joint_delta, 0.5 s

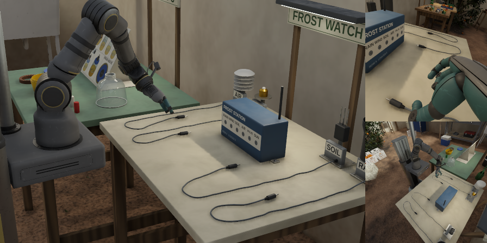R joints 19 30 48 122 102 -74 8, 463 19 99, 54 -10 -83, -18 -98 0, 30, tips 13 10 92, 13 68 92, 5 37 63. Torso joints 502. Camera -318 -1397 728, 47 80 -38, 86 -50 1

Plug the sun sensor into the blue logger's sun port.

R455608434458418506558488t501508498i501491499m500500500
